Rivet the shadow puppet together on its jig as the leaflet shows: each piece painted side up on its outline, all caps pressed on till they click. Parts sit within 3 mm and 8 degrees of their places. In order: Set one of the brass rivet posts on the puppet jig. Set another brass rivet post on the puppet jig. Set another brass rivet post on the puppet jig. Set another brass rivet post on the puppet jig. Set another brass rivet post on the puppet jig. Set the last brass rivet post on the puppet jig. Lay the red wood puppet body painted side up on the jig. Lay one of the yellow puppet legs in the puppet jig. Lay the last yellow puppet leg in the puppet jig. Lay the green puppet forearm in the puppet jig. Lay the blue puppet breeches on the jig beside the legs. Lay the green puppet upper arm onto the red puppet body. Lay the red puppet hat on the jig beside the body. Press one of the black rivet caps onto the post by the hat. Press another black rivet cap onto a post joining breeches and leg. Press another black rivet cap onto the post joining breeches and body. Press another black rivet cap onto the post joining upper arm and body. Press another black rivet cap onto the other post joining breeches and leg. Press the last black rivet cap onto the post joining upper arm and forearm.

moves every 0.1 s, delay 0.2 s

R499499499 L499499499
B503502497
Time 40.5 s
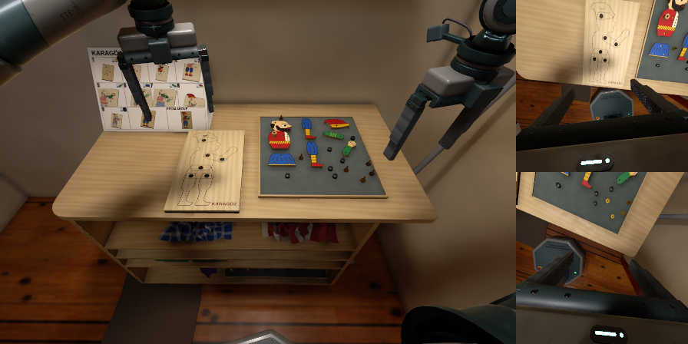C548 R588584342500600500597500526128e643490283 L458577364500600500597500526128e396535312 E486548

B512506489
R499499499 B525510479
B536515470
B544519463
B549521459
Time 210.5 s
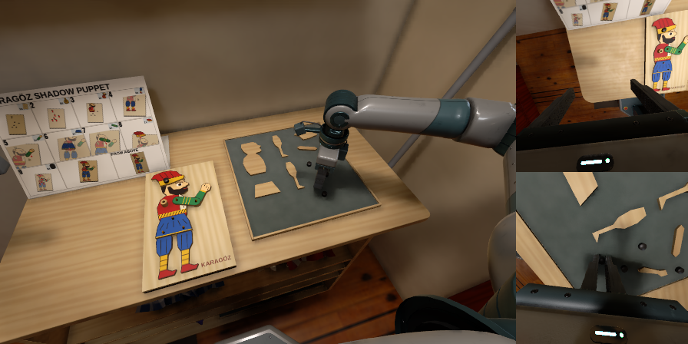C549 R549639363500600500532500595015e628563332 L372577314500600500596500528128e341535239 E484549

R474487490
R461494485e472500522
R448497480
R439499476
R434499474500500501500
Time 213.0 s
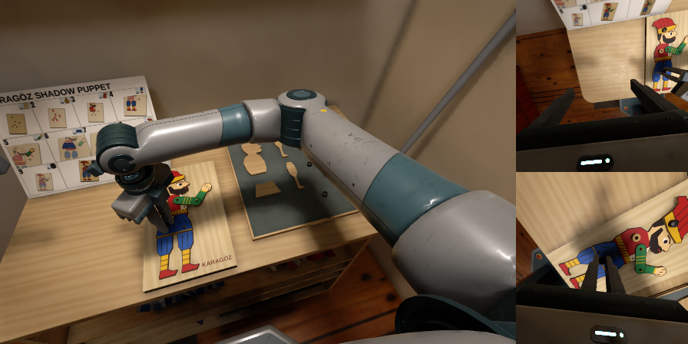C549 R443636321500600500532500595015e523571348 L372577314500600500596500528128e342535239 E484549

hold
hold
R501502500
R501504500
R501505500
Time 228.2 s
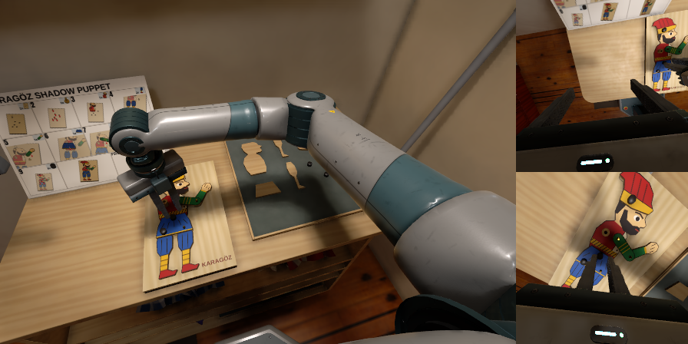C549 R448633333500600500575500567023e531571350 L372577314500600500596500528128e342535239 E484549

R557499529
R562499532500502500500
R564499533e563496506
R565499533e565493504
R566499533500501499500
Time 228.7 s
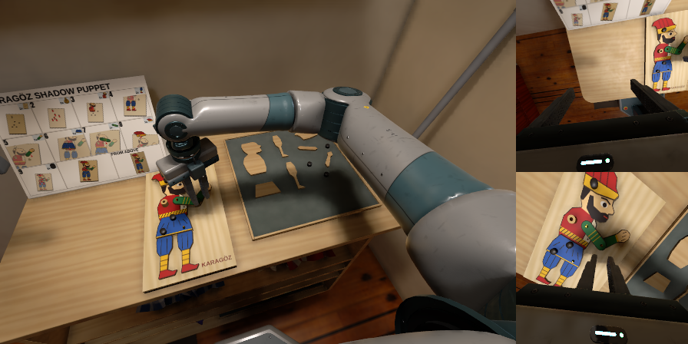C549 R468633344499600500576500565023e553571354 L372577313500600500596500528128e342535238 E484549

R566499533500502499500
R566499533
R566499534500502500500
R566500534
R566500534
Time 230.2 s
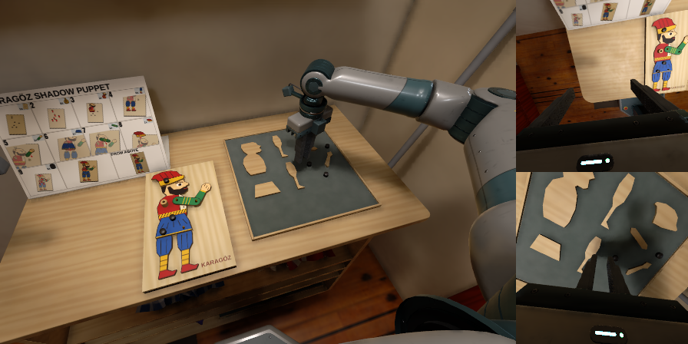C549 R541634384500600500580500560023e615565341 L372577313500600500596500528128e341535238 E484549

hold
hold
hold
hold
hold
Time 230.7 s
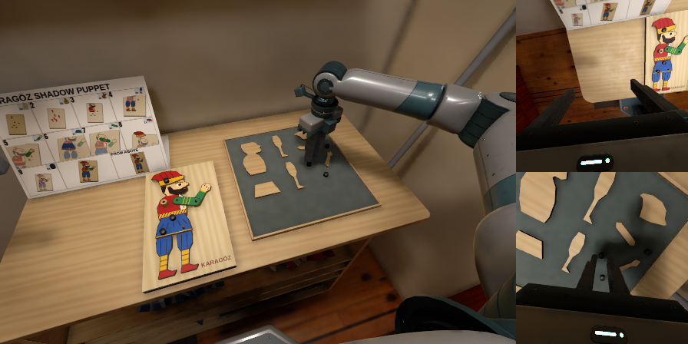C549 R546637387500600500580500560023e617565339 L372577313500600500596500528128e341535238 E484549

hold
R500499499
R499499499
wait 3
R500505499
R500511499
R500517499
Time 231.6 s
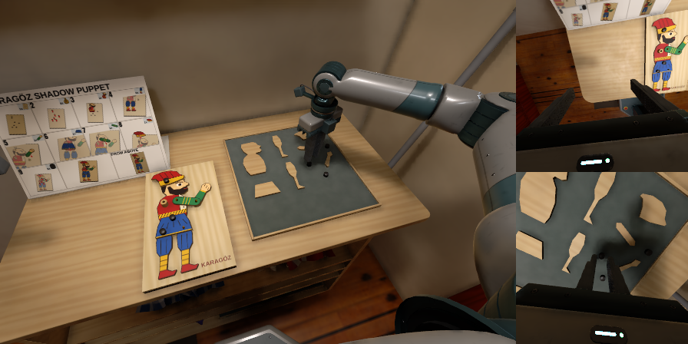C549 R546637387500600500580500560023e617566339 L372577314500600500596500528128e341535238 E484549

R500519499e497505501
R501518499e497505501
R501514499
R500508499
hold
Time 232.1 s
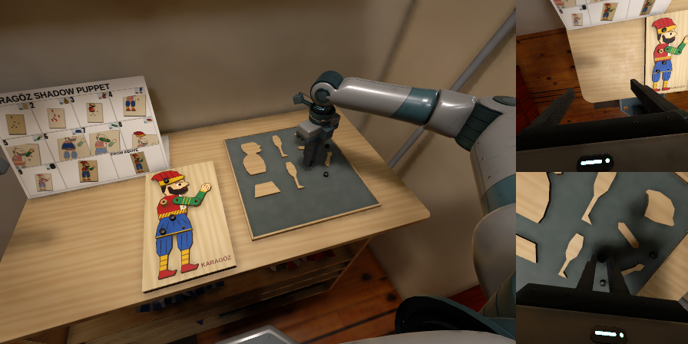C549 R546644387500600500580500560023e616568339 L372577313500600500596500528128e341535238 E484549

R500501499
hold
hold
R501499499500500500476
hold
hold
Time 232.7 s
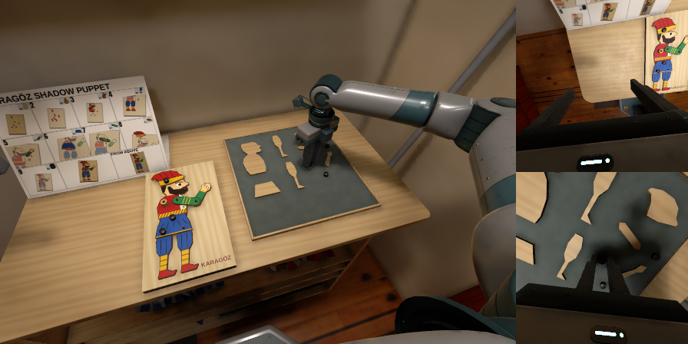C549 R546645387500600500580500560015e616568339 L372577313500600500596500528128e341535238 E484549

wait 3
R500490499
R500480499
R500469499
R500465499
R495469498500499500500
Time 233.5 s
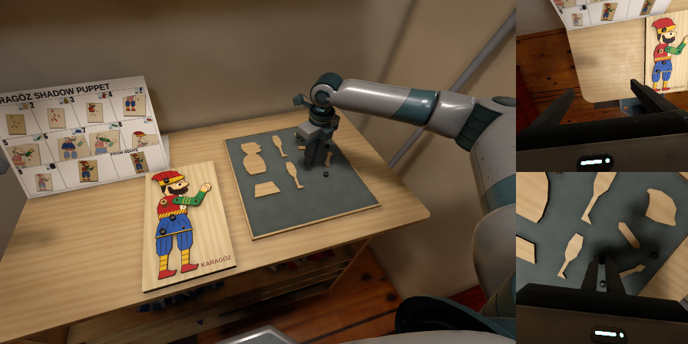C549 R546642387500600500580500560015e617566339 L372577313500600500596500528128e341535238 E484549

R488477495500497500500
R474487489500495500500
R461493484500493500500
R450497480500492500500
R442499477500491500500e461503520
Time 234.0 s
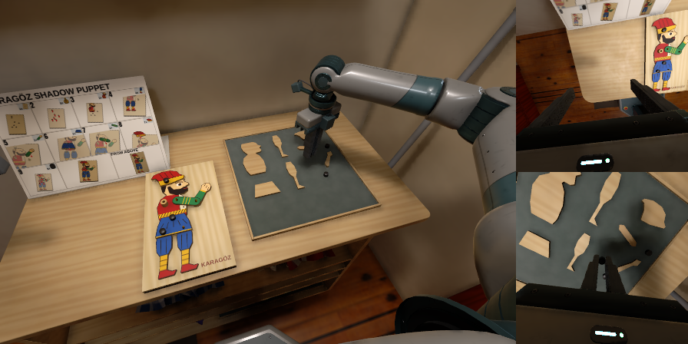C549 R541632385500600500578500562015e613564342 L372577314500600500596500528128e341535238 E484549

R439499476500491500500
R437499475500491500500
R437499474500492501500
R436499474500491501500
R436499474500491501500
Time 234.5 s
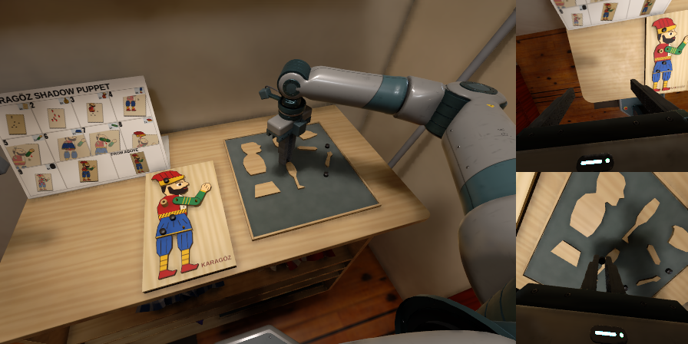C549 R516632375500600500570500572015e597565349 L372577313500600500596500528128e341535238 E484549

R436499474500491501500e441502515
R436499475500492500500
R436499475500492500500
R436499475500491501500
R437499474500491501500
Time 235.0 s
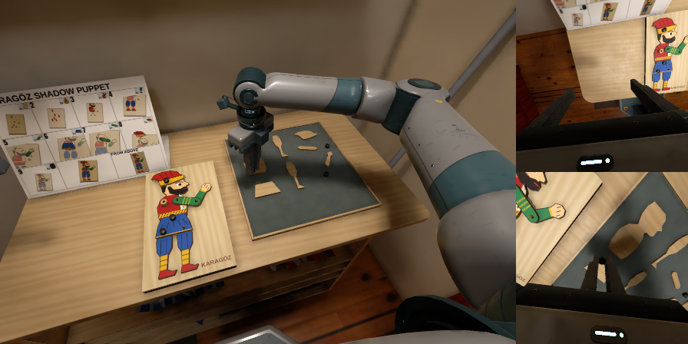C549 R493632366500600500562500579015e575566354 L372577313500600500596500528128e341535238 E484549

R437499474500491501500
R437499474500491501500
R436499475501491501500
R437500475501491501500e435499493
R440504476501492501500
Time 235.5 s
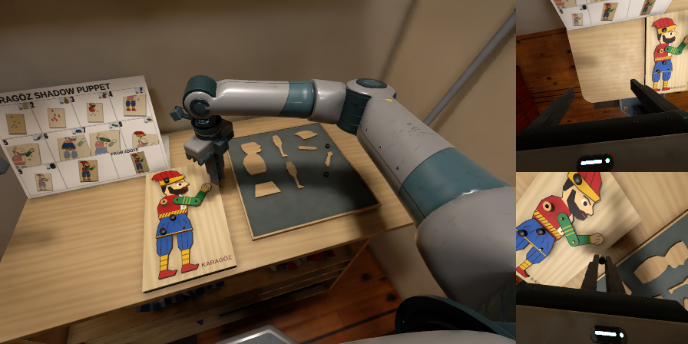C549 R468632356500600499552500586015e551568355 L372577313500600500596500528128e342535238 E484549

R445508477500492501500
R457511482500493500500
R470512487500494500500
R483508493
hold
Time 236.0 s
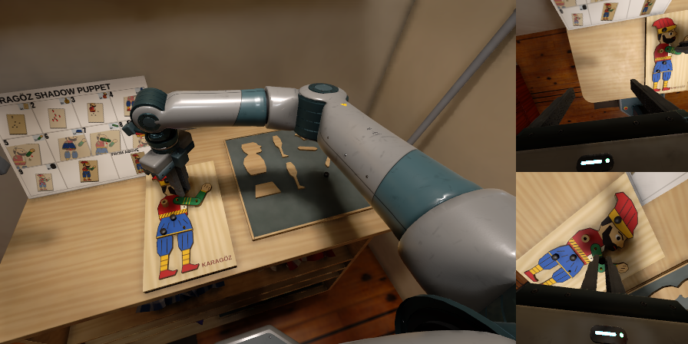C549 R447635348500600500542500591015e531569351 L372577313500600500596500528128e342535239 E484549

hold
hold
hold
R501501498
R501503498
R501505498
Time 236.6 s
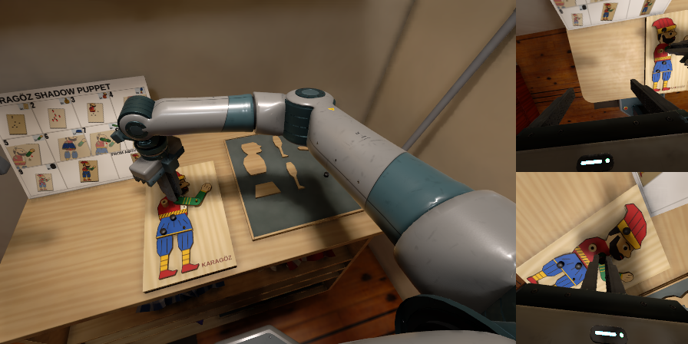C549 R444637347500600500540500592015e529570350 L372577314500600500596500528128e342535239 E484549

R501505499
R502505499
R502506499
R502506499
R501506499
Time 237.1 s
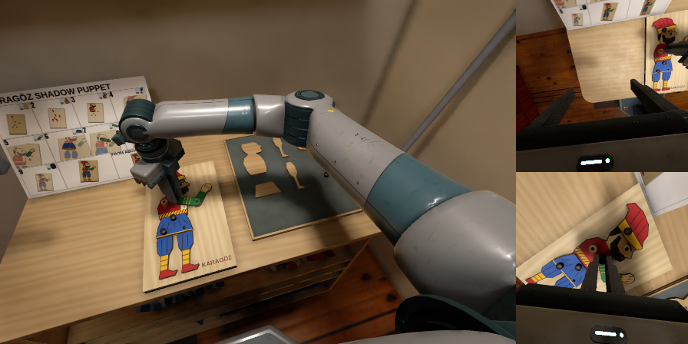C549 R444639346500600500540500592015e529571350 L372577314500600500596500528128e342535239 E484549

R501506500
hold
R501502499
R501500499
hold
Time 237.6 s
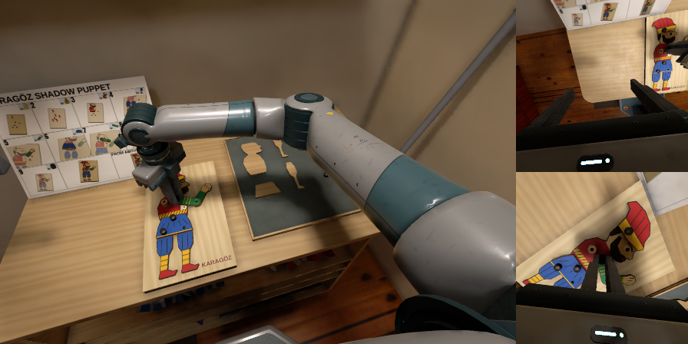C549 R444641347500600500540500592015e529572350 L372577314500600500596500528128e342535239 E484549

hold
hold
R501499499
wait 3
R501499499500500500514
R501499499500500500509
hold
hold
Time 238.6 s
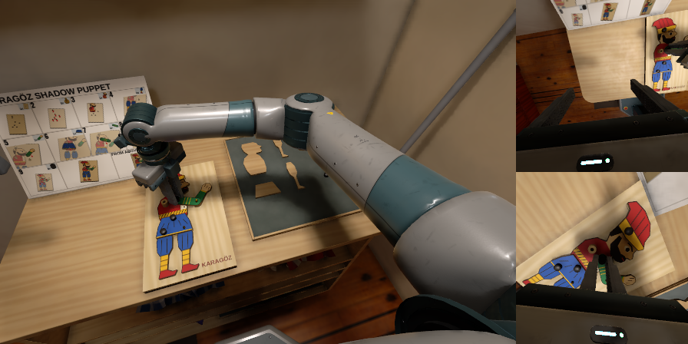C549 R444640346500600500540500592023e529572349 L372577314500600500596500528128e342535239 E484549

hold
R501495500
R501489499
R501483499
R501479499
R505481500
R511485502500502501500
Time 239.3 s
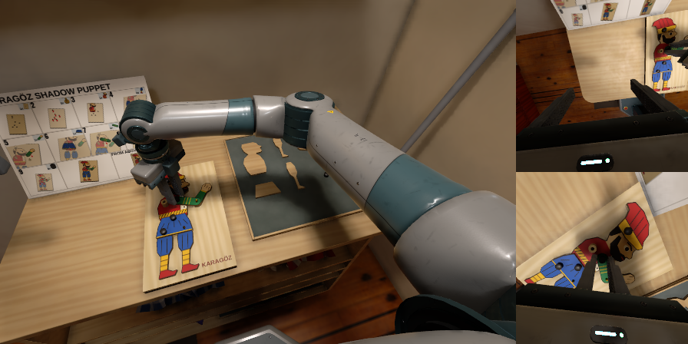C549 R444637346500600500540500592024e529570350 L372577313500600500596500528128e342535239 E484549

R525490505500504500500
R539495509500506500500
R554497513500508500500
R564499515500509500500e561501510
R571499516500509500500e568500508
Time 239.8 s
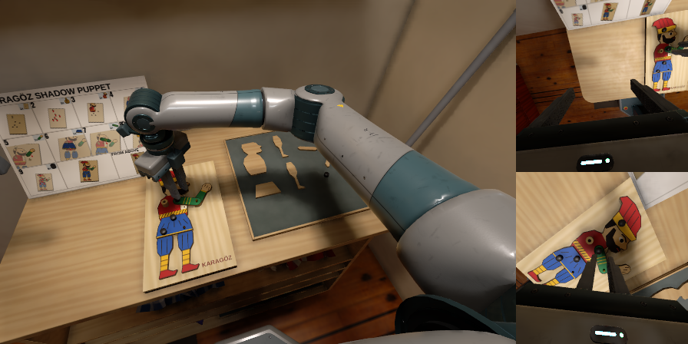C549 R452633348500600500544500590024e539569353 L372577314500600500596500528128e342535239 E484549

R573499516500509500500e570499505
R574499516500509500500
R574499516499509500500
R574499516499508499500
R575499516499508499500
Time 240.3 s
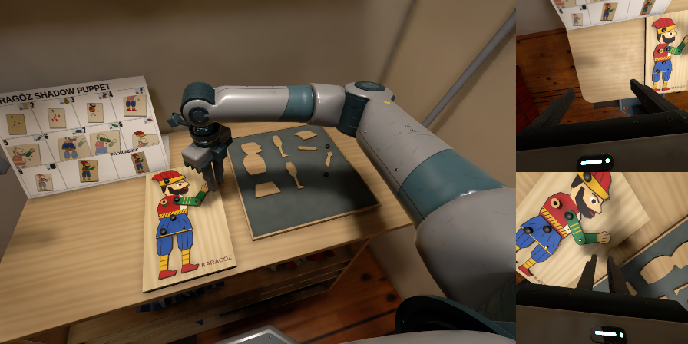C549 R478633355499600501555500584024e567569355 L372577313500600500596500528128e342535238 E484549

R575500516500508499500
R575500516500509500500
R574500517500509500500e565493480
R574499517500509500500
R574499517500509499500
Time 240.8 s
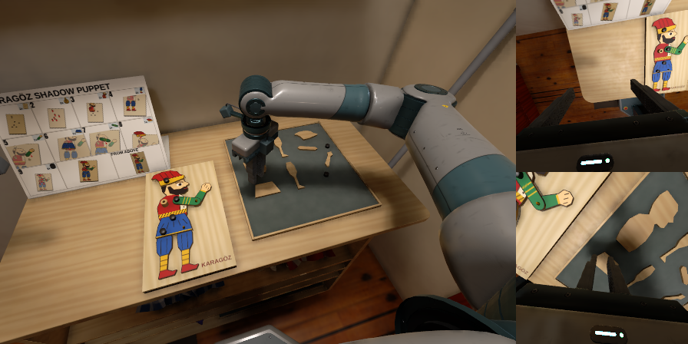C549 R507633362499600500564500577024e594568350 L372577313500600500596500528128e341535238 E484549

R575499517500509499500
R575499517500509499500
R574500516500509500500
R570503515500509500500
R564507514500508500500
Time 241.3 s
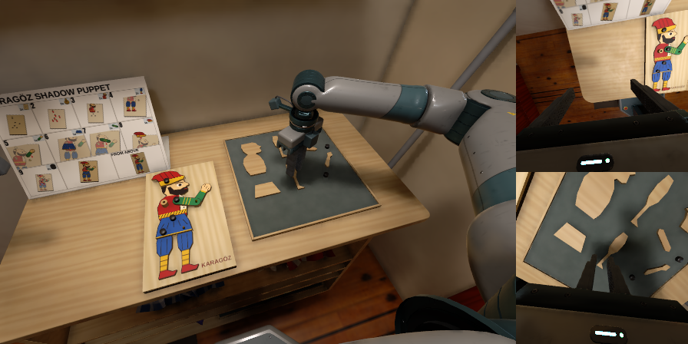C549 R535633370500600500573500569024e618565339 L372577313500600500596500528128e341535238 E484549

R551509511500507499500
R537511508500506499500e519497485
R522508504
hold
R505501500
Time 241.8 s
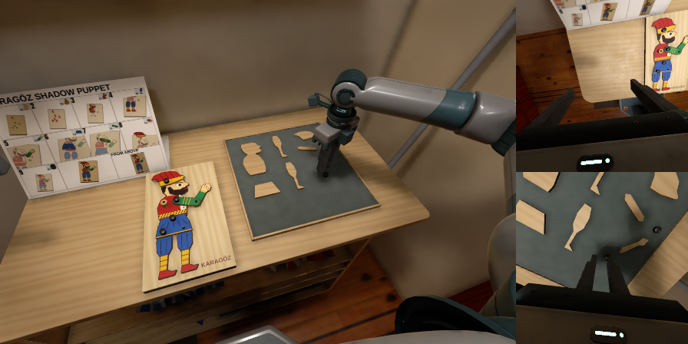C549 R556636375500600500579500561024e629564330 L372577314500600500596500528128e341535238 E484549

hold
hold
hold
R500505500
R500510500
R500516500
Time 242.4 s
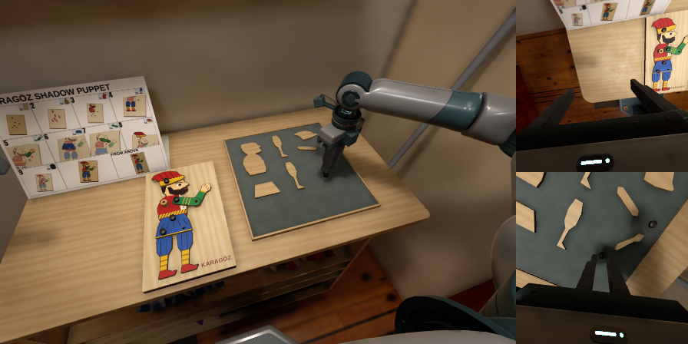C549 R558637375500600500580500560024e630564330 L372577314500600500596500528128e341535238 E484549

R500519500
R500518500
R500514499
R500508499
hold
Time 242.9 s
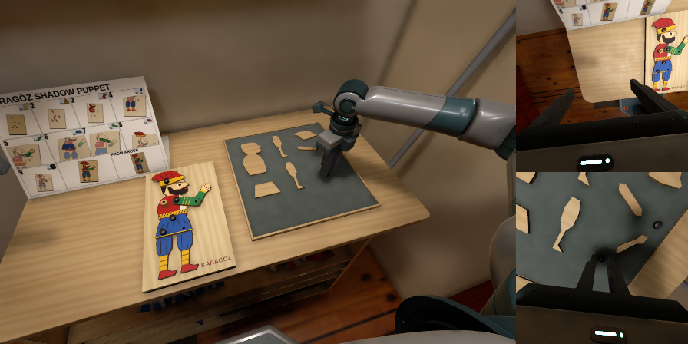C549 R558644375500600500580500560024e629567330 L372577314500600500596500528128e341535238 E484549

hold
hold
hold
R501499499500500500476
hold
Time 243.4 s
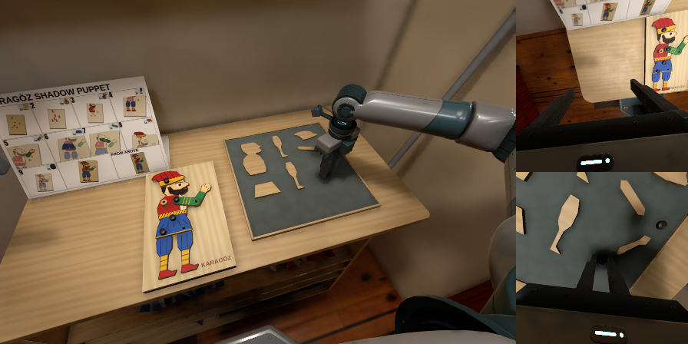C549 R558645375500600500580500560024e629567330 L372577314500600500596500528128e341535238 E484549

hold
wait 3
R500490500
R500480500
R500469500
R499464498
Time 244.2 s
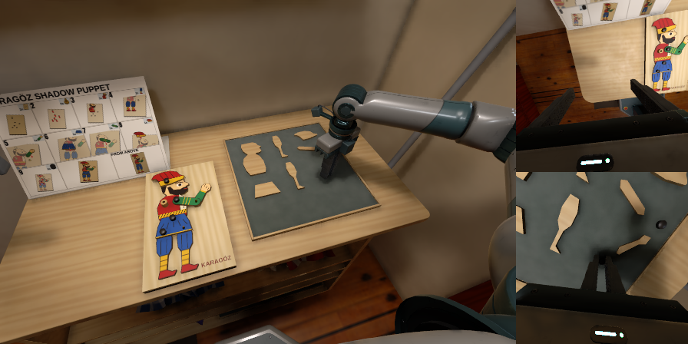C549 R558644375500600500580500560014e630566329 L372577314500600500596500528128e341535238 E484549

R495469496
R488478493
R475487487
R462494481
R450497475e472503522
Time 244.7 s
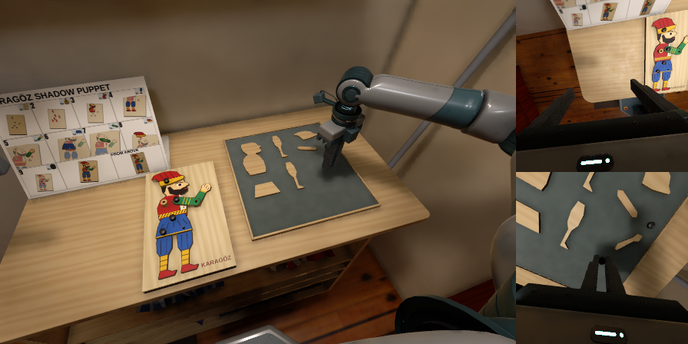C549 R556633374500600500580500560014e629563331 L372577314500600500596500528128e341535239 E484549

R441499471
R436499469
R434499468
R434499467
R434499467
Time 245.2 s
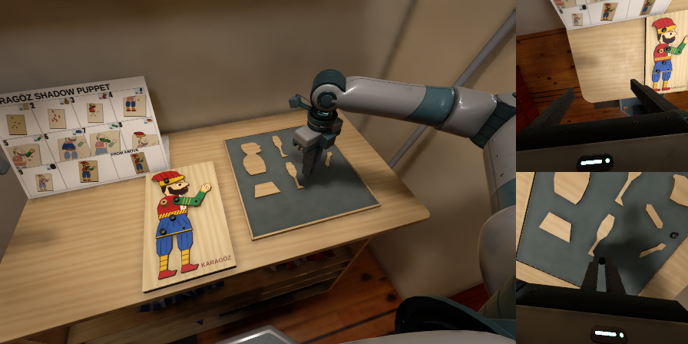C549 R536632365501600500580499560014e615565341 L372577314500600500596500528128e341535239 E484549

R434499467
R434499467e438507524
R433499467500500501500
R434499467
R434499467
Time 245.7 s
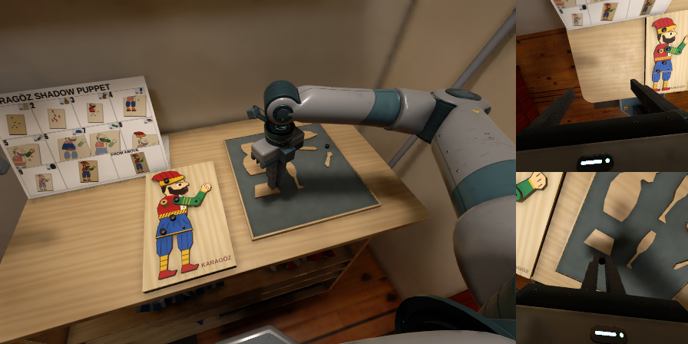C549 R510632352501600500580499560014e592569350 L372577313500600500596500528128e341535238 E484549

R434499468
R434499467
R434499467
R434499467
R435500468
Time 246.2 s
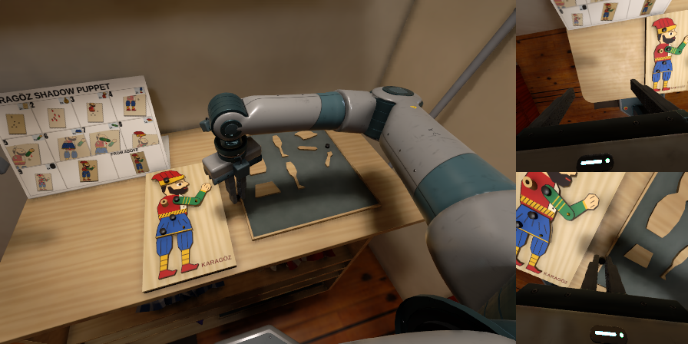C549 R484632339500600500580500560014e564572354 L372577313500600500596500528128e342535238 E484549

R439504469
R445508472e441506490
R457511478e455506490
R470511485
R484509491
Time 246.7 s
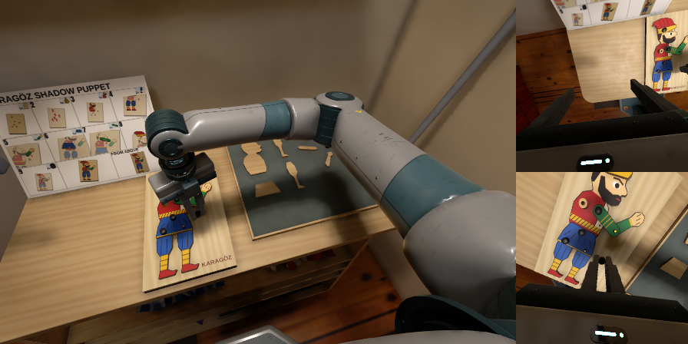C549 R460633327501600500580499560014e538574352 L372577314500600500596500528128e342535239 E484549

hold
R498501498
hold
hold
hold
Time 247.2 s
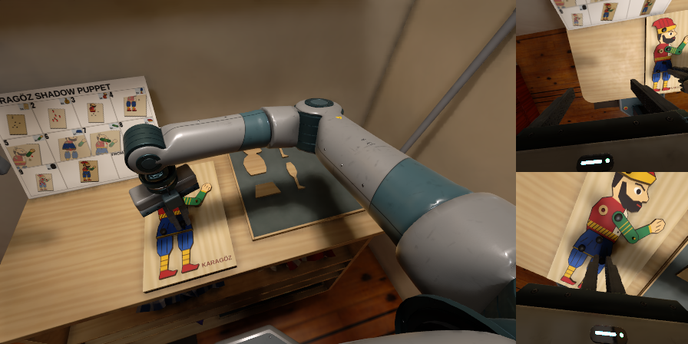C549 R454637324500600500580500560014e534576350 L372577314500600500596500528128e342535239 E484549

hold
hold
hold
R502499500
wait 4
R501501499
R501504499
R501505499
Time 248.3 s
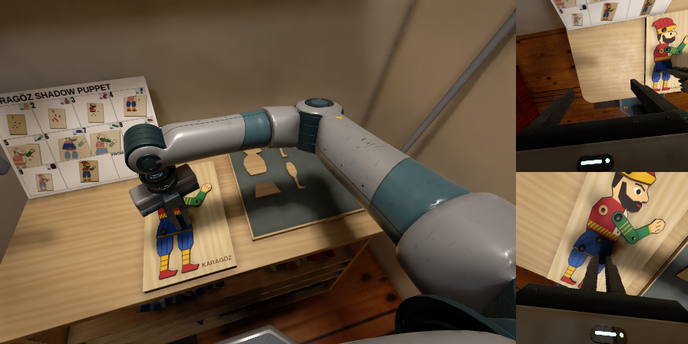C549 R454637325500600500580500560014e535576350 L372577314500600500596500528128e342535239 E484549

R501505499
R501505499
R501505499
R501506499
R501507500
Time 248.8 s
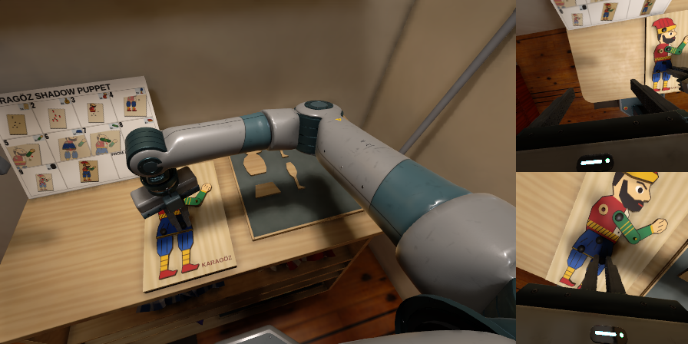C549 R454639324500600500580500560014e535577350 L372577314500600500596500528128e342535239 E484549

R501506500
R501505500
R501502499
R501500499
hold
hold
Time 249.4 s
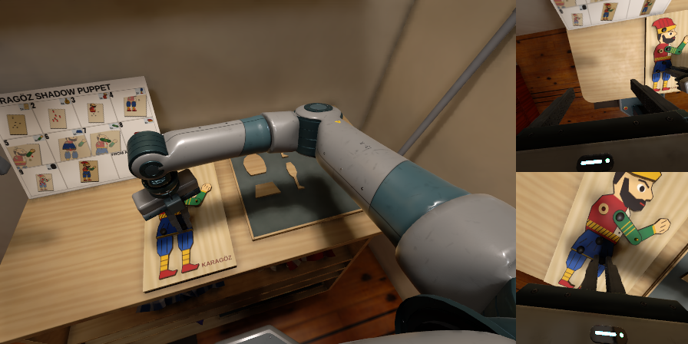C549 R454641325500600500580500560014e535578350 L372577314500600500596500528128e342535239 E484549

hold
R501500499500500500515
R501500499500500500509
hold
hold
R502497500
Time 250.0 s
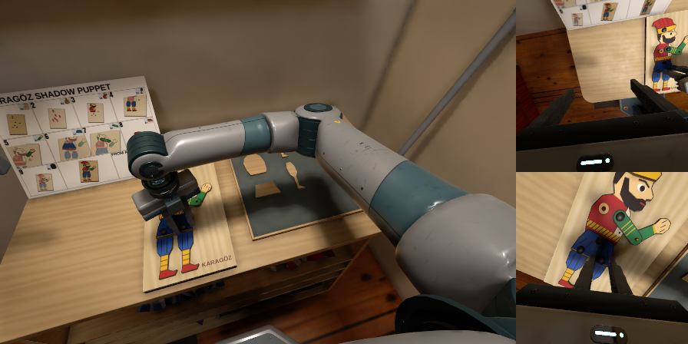C549 R454641324500600500580500560023e535578350 L372577314500600500596500528128e342535239 E484549

R502493500
R502487500
R501482499
R501478500
R505481502500501500500
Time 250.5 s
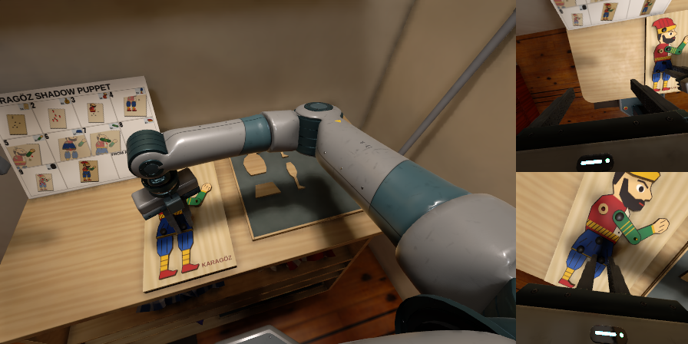C549 R454638325500600500580500560023e535577350 L372577314500600500596500528128e342535239 E484549

R512486507500502500500
R524492516500503500500
R535496525500504500500
R546498533500504500500
R554499538500505500500
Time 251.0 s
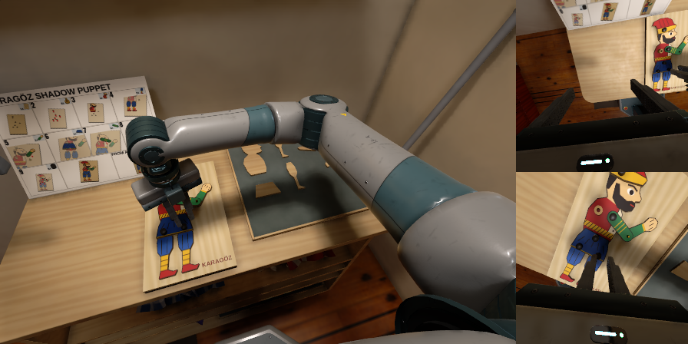C549 R458633328500600500581500558023e541574352 L372577314500600500596500528128e342535239 E484549

R558499541500505500500
R560499543500505500500e565493503
R561499543500505500500
R561499544500505500500
R561499544500505500500
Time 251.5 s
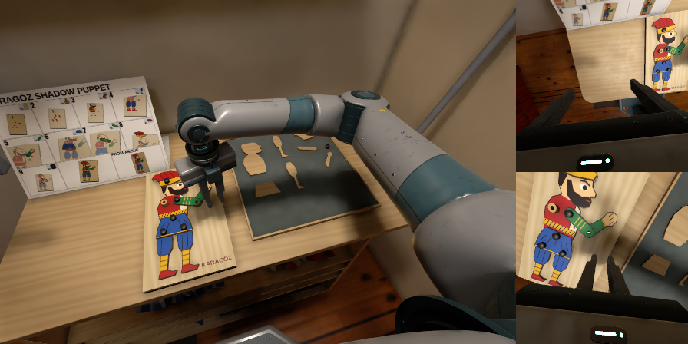C549 R478633343500600500585500553023e565572354 L372577313500600500596500528128e342535238 E484549

R561499544500505500500
R562499544500505499500
R562499543500505499500
R561499543501505499500e548491487
R561499543501505500500e545491486
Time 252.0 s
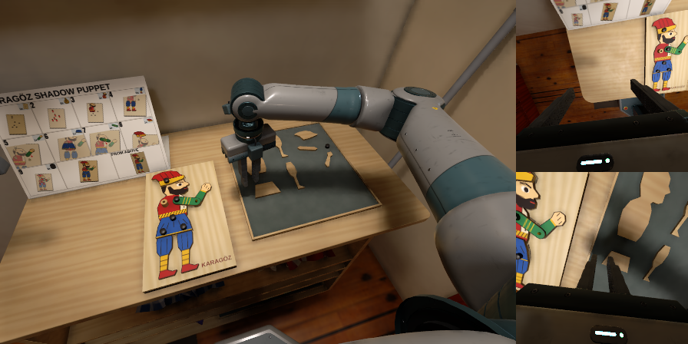C549 R501633361500600500588501547023e588570351 L372577313500600500596500528128e341535238 E484549

R561499544501505500500e541491486
R561499544500505500500e539492485
R561499544500505500500
R561499544501505500500
R561499544501505500500
